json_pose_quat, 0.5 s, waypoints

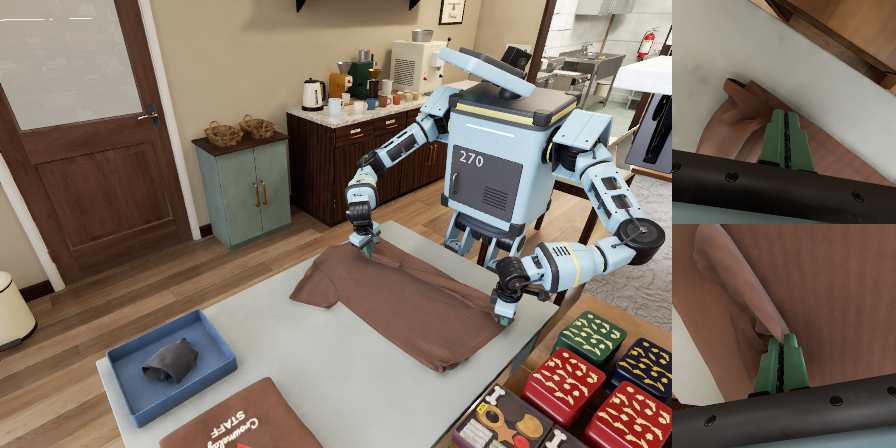R 446 -191 838, -27 1 -96, 96 1 -27, 3. L 377 312 833, -25 1 -97, 92 30 -24, 3. Base. Camera 1288 586 1649, -56 -65 -51, -76 65 0
{"right": {"position": [0.446, -0.191, 0.838], "rotation": [0.101, -0.699, -0.702, 0.093], "gripper": 0.003}, "left": {"position": [0.377, 0.312, 0.833], "rotation": [0.106, -0.589, -0.798, 0.071], "gripper": 0.003}, "base": [0.000, 0.000, 0.000]}

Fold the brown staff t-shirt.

{"right": {"position": [0.448, -0.191, 0.837], "rotation": [0.096, -0.700, -0.702, 0.092], "gripper": 0.018}, "left": {"position": [0.384, 0.312, 0.833], "rotation": [0.095, -0.540, -0.835, 0.041], "gripper": 0.007}, "base": [-0.001, 0.000, 0.000]}
